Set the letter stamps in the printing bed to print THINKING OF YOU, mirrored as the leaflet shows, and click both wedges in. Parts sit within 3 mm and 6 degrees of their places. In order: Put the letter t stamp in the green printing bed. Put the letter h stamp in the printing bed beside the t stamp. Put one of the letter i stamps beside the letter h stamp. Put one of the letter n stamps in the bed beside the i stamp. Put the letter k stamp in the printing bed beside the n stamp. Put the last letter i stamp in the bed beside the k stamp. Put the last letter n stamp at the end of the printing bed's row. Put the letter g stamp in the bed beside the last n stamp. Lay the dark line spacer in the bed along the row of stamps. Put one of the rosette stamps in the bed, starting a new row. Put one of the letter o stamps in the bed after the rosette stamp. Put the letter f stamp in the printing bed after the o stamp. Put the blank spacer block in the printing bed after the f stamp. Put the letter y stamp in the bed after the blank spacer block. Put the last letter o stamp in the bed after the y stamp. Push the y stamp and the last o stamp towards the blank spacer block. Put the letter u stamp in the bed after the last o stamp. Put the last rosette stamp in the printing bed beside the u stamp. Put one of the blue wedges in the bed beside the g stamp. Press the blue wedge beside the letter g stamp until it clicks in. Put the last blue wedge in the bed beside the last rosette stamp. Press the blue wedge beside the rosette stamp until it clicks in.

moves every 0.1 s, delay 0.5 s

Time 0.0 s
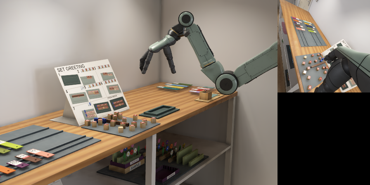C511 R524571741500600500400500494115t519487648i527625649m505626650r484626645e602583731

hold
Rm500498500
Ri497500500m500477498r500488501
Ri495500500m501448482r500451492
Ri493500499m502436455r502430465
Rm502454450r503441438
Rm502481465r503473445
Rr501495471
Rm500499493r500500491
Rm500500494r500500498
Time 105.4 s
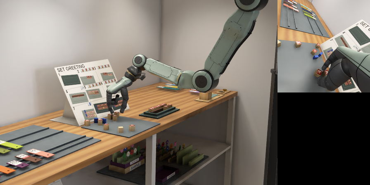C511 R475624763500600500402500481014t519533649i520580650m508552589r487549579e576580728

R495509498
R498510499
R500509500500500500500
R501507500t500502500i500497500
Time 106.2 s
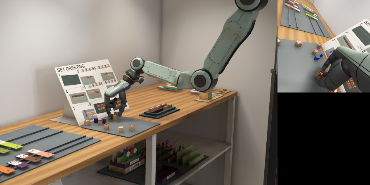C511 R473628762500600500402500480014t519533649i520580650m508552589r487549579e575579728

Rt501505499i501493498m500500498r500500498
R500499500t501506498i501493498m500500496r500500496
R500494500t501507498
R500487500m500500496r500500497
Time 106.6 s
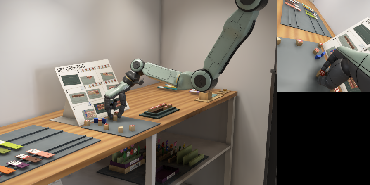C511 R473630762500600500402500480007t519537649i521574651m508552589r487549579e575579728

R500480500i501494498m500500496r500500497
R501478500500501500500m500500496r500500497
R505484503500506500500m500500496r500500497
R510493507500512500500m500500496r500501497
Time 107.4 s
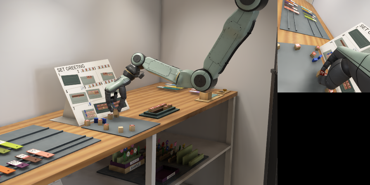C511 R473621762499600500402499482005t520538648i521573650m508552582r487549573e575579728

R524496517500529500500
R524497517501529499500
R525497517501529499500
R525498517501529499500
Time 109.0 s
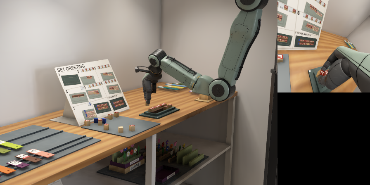C511 R515617789499600500491500600006t520538648i521573650m509553578r487551570e593588717

R518506512500521498500
R512504509500515499500
R506502504500508499500
R502500501
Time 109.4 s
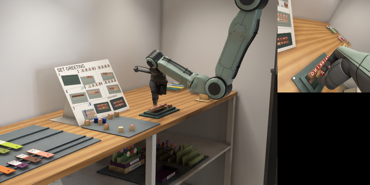C511 R526619796499600500534500594006t520538648i521573650m509553578r487551570e590586720

hold
hold
R499503502496500495500
R499506505493500490500
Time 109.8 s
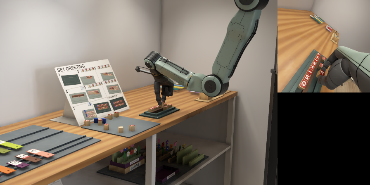C511 R533621801499600500559500581006t520538648i521573650m509553578r487551570e586585724

R497509505493500489500
R496510503494500490500
R498508501496500494500
R499505500
R499502501500500500500
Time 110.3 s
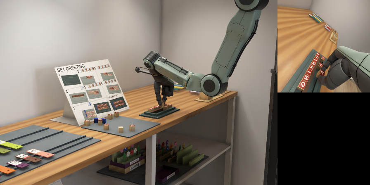C511 R533622801503600498560500580006t520538648i521573650m509553578r487551570e584584726

R498501502501500501500
R500503500505500508500
R505505497509500514500
R506506496507500512500
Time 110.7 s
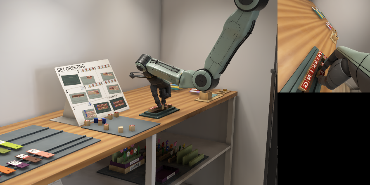C511 R532626802517598489560499580006t520538648i521573650m509553578r487551570e577579731

R504506497504500506500t501504499i501495499
R501505499502500502500t500501500i500498500
Rt500499500i500501500
hold
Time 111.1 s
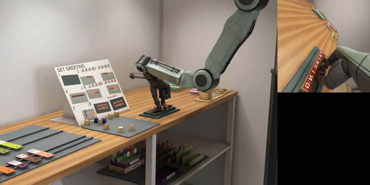C511 R532627803512599492560499580006t520538648i521573650m509553578r487551570e579581730

Rt500499500i500501500
R501500499i500501500
Rt500498500i499502500
hold
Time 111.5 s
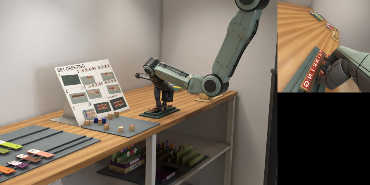C511 R533629802501600500560500580007t520538648i521573650m509553578r487551570e586585724

Ri499503500m500500502r500499502
Ri500502500r500498505
Rm500497505r500499507
R500499500i500501500m500497506r500499506
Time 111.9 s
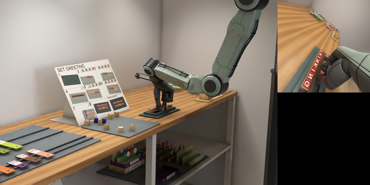C511 R533630802501600500560500580009t519536648i521574650m509553578r487551570e586585724

R500496500r500500505
R500492500
R500488500m499500503
R499485499t500498501i500501500
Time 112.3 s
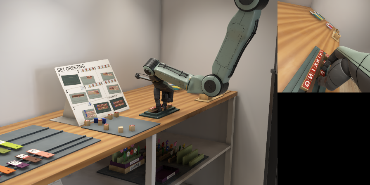C511 R533630802501600500560500580012t519534648i520577650m509553579r487549572e586585724

R494488490500497500500m500501502
R488493478500494500500t500499500m500501502
R482494465500492500500
R477493455500490500500m500501502
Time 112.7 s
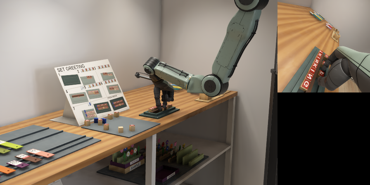C511 R533628802501600500560500580011t519534648i521578650m509550585r487549579e586585724

R474494450500488500500
R472494448499487500500m500501501
R472495447499487500500
R472497447499487500500
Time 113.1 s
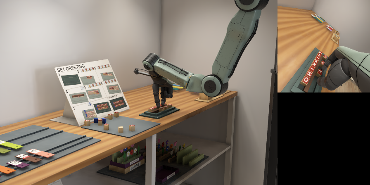C511 R530623797501600500556500583013t519533649i521580650m508551588r487549579e586585723

R472499447499487500500
R472500447499487501500
R472502447499487501500
R472503447499487500500
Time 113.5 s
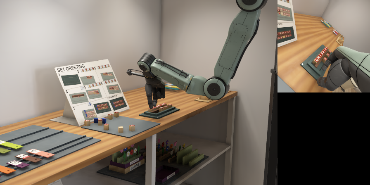C511 R519620776501600501541499591014t519533649i521580650m508552589r487549579e586586715

R471505447499487500500
R471506448499487501500
R473507449498488501500
R475507452498489500500
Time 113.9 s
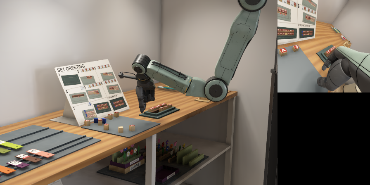C511 R506619753501600501522499598014t519533649i521580650m508552590r487549579e584586708

R479507461499490500500
R485505473499493501500
R492503486
R498501496499499501500
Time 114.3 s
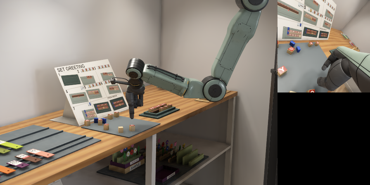C511 R493621730500600501502499600014t519533649i521580650m508552590r487549579e579585701

R500500500
hold
hold
hold
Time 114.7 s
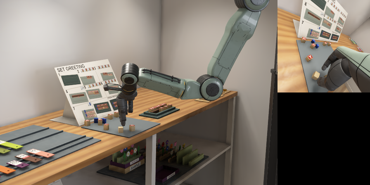C511 R483624712500600501488499599014t519533649i521580650m508552590r487549579e574582696

R499503503
R498506506500501500500
R498509504
R499511501
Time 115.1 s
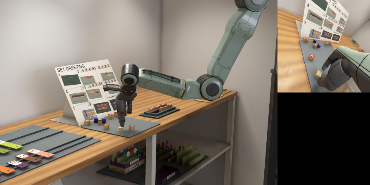C511 R483624711500600500487500599014t519533649i521580650m508552590r487549579e574582696

R500511500
R500509500t500502500i500497500
Rt500505500i500494500
hold
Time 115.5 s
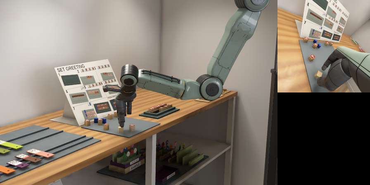C511 R482625713500600500488500599014t519533649i521580650m508552590r487549579e574582696

R500500500t500504500i500495500
Rt500501499i500497499
Rt500505499i501494498m500500498r500500498
R500499500i501493498m500499496r500500496
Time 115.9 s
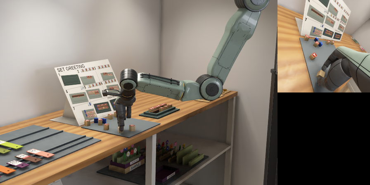C511 R482630713500600500488500599013t519533649i521579650m508552590r487549579e574582696

R500494500t501506499i501495499
R500488500i501495499m500500496r500500497
R500481500t501507498m500500496r500500497
R501478502i501494498m500500496r500500497
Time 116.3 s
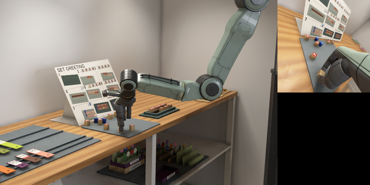C511 R482630713500600500488500599007t519537649i521574651m508552590r487549579e574582696

R506483511500503499500m500500496r500500497
R512491522500506499500t501505499m500500497r500501497
R518493535500510500500
R524492544500512500500m500501498r500501498
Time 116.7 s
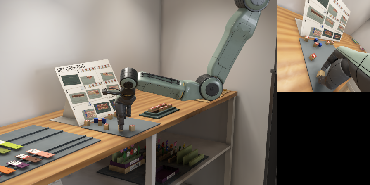C511 R482628713500600500488500599005t519538649i521573650m508551585r487549575e574582696

R528493550500513500500
R528494552501514500500
R528496552501515499500
R528498553501515499500
